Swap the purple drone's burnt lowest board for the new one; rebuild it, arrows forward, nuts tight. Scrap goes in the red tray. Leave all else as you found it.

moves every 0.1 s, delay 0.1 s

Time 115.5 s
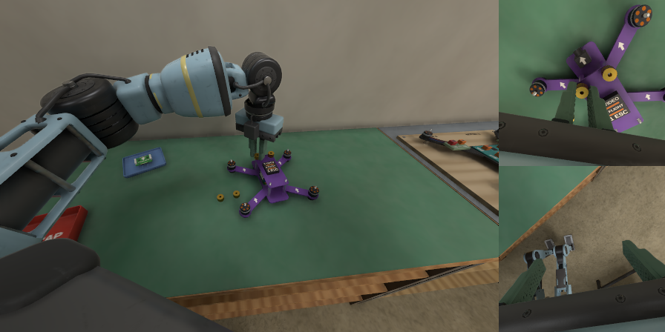C544 R600546257500600501595500468110e625497184 L505579344500600500595500468017e434533317 E519544

L500500500500441500500
L500500500500441500500
L500500500499442500500e501495500
L500500500499441500500
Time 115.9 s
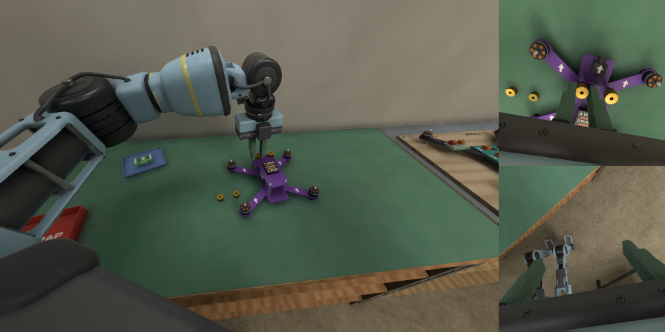C544 R600546257500600501595500468110e625497184 L505579344500600500585500552017e433532317 E519544

L500500500500441501500
L500500500500441501500
L500500500499441500500
L500500500499441500500
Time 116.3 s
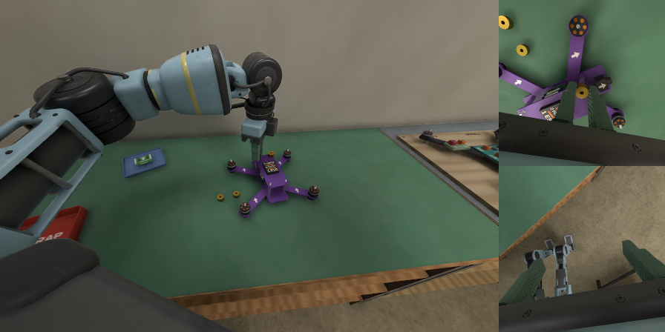C544 R600546257500600501595500468110e625497184 L505579344500600500515500599017e433531317 E519544

Re500500499 L500500500499441501500e501494499
L500500500500441501500
L500500500500441500500
L500500500500442500500
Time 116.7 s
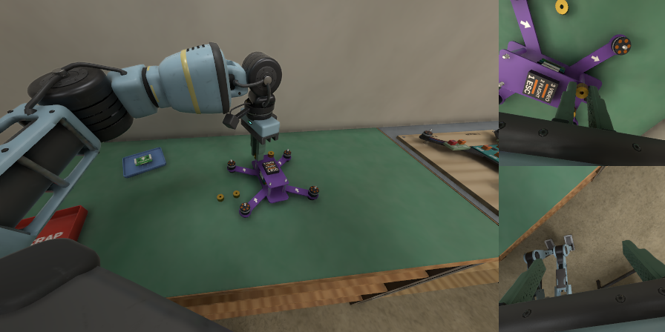C544 R600546257500600501595500468110e625497184 L505579344500600500433500574017e433529316 E519544

L500500500500441501500
L500500500500441501500e502493499
L500500500500441500500
L500500500500441500500
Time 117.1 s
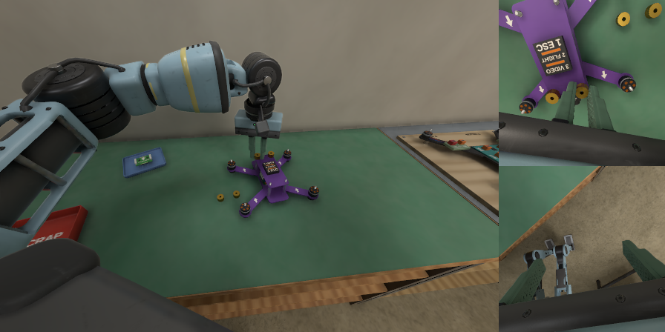C544 R600546257500600501595500468110e625497184 L505579344500600500400501496017e433527316 E519544

L500500500499441501500
L500500500499441501500
L500500500500441501500e501492498
L500500500500441501500
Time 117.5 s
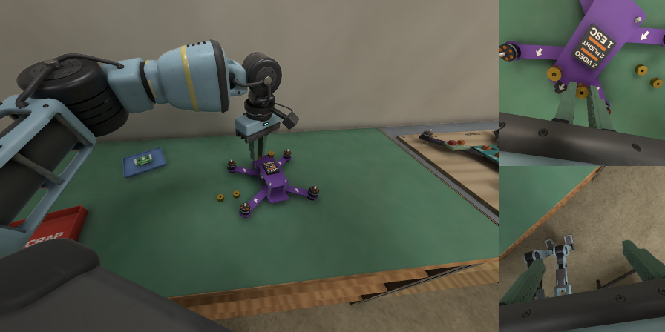C544 R600546257500600501595500468110e625497184 L505579344500600500439500421017e433525315 E519544

L500500500499441500500
L500500500499454500500
L500500500500477500500
hold
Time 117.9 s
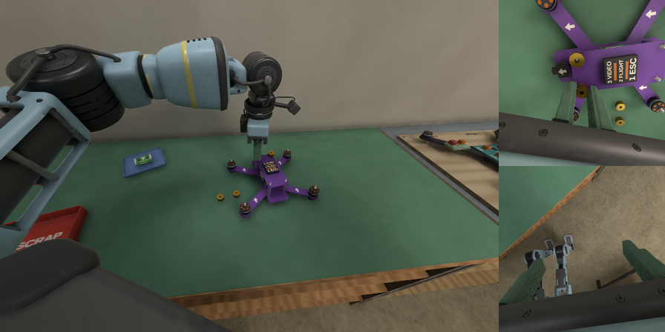C544 R600546257500600501595500468110e625497184 L505578344500600501498501400017e434523315 E519544

hold
L500500500500500500510
L500500500500500500508
hold
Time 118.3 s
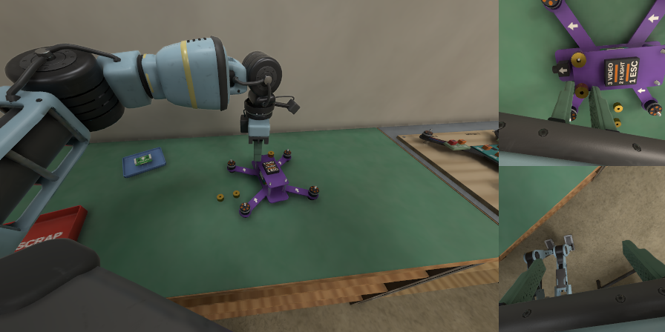C544 R600546257500600501595500468110e625497184 L505578344500600500499500400025e433523315 E519544

hold
L500500500500504500500
L500500500500524500500
L500500500500545500500
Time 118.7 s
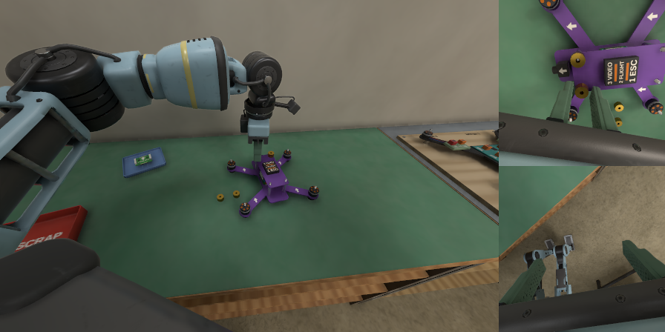C544 R600546257500600501595500468110e625497184 L505578344500600500484500401025e433523315 E519544

L500500500500554500500
L500501500500555500500e501504501
L500500500500556499500
L500500500500557499500
